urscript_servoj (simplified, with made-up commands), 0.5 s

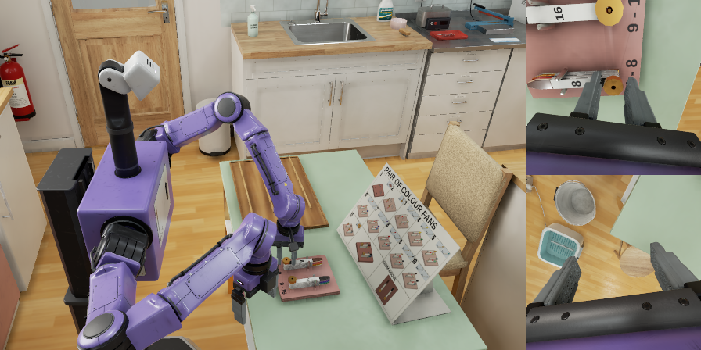R joints 152 78 48 125 -27 -123 129, 383 -317 1052, 0 0 -100, 68 74 0, 94. L joints 125 0 37 93 -28 -55 156, 484 25 857, 0 0 -100, -100 8 0, 33. Torso joints 716. Base. Camera 372 -1056 1910, 3 83 -56, 100 -3 1
right: servoj([2.6482, 1.3561, 0.8433, 2.1736, -0.4735, -2.1514, 2.2594])
right: rq_move(0)
left: servoj([2.1779, 0.0021, 0.6510, 1.6229, -0.4962, -0.9589, 2.7197])
left: rq_move(166)
set_torso([0.716])
set_base([0.000, 0.000, 0.0000])

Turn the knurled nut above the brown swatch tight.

left: servoj([2.1795, -0.0043, 0.6471, 1.6203, -0.4870, -0.9571, 2.7353])
left: rq_move(183)
set_base([0.000, 0.000, 0.0001])
